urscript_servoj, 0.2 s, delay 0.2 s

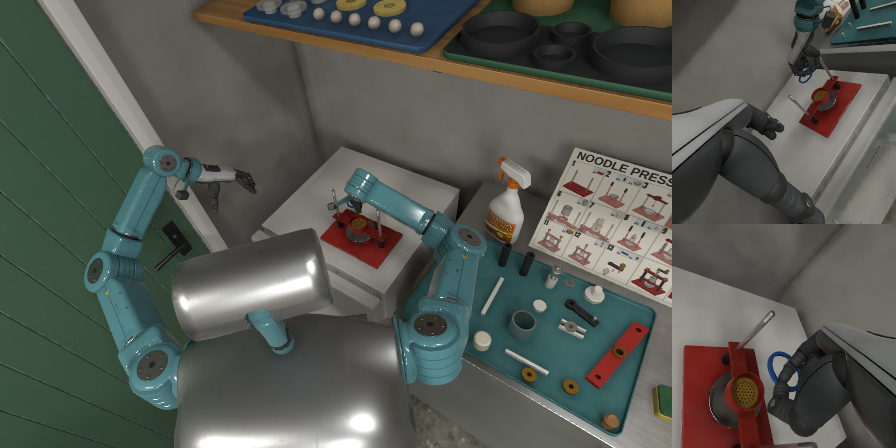R joints 72 28 -58 94 40 -85 47, 592 -134 126, 2 -1 -100, 100 9 2, 0, tips 18 37 106, 19 53 108, 7 44 64. L joints 94 42 -60 81 97 -84 -20, 552 198 271, 0 0 -100, -50 86 0, 96, tips 15 12 123, 21 -106 124, 4 -106 125. Torso joints 342. Base. Camera -199 -162 986, 65 8 -76, -5 -99 -15
servoj([1.2569, 0.4969, -1.0208, 1.6438, 0.7047, -1.4768, 0.8188]) # right
rq_move(255) # right
set_thumb([0.018, 0.037, 0.106]) # right
set_index([0.019, 0.053, 0.108]) # right
set_middle([0.007, 0.044, 0.064]) # right
servoj([1.6335, 0.7248, -1.0393, 1.4079, 1.6902, -1.4587, -0.3504]) # left
rq_move(0) # left
set_thumb([0.015, 0.012, 0.123]) # left
set_index([0.021, -0.106, 0.124]) # left
set_middle([0.004, -0.106, 0.125]) # left
set_torso([0.342])
set_base([0.000, 0.000, 0.0000])

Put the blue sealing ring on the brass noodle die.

servoj([1.1664, 0.5076, -1.0925, 1.6112, 0.6244, -1.3417, 0.8558]) # right
set_thumb([0.018, 0.039, 0.105]) # right
set_index([0.020, 0.050, 0.106]) # right
set_middle([0.007, 0.045, 0.064]) # right
servoj([1.6364, 0.7247, -1.0383, 1.4075, 1.6914, -1.4610, -0.3493]) # left
set_torso([0.341])
set_base([0.000, 0.000, -0.0004])
